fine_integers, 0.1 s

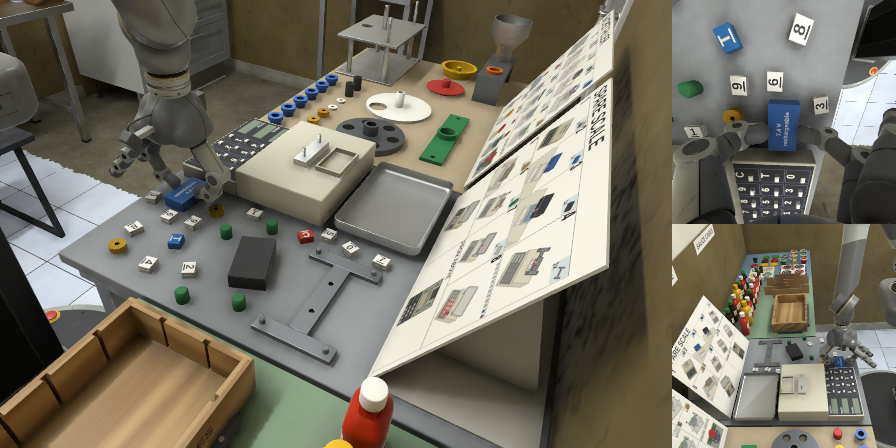R 343 255 19, 0 0 -100, -100 -6 0, 33, tips 0 -30 158, 30 125 157, 0 26 160, -30 125 157. Camera 847 -178 470, -35 69 -63, 86 50 7
34324,25539,1856,-22849,21497,7,3306,0,-3036,15806,3034,12456,15707,0,2599,16011,-3034,12457,15707

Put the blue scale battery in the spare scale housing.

34354,25539,1830,-22852,21497,8,2830,0,-2847,15704,3034,11802,16262,0,2285,15903,-3034,11802,16262
